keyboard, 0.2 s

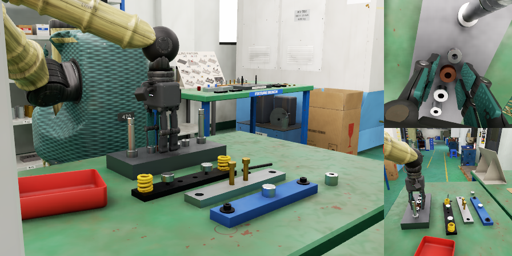R -73 219 925, 0 100 0, -64 0 77, 38. Base. Camera 1125, 0 19 98, 100 0 0

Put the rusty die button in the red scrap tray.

> w1 x38
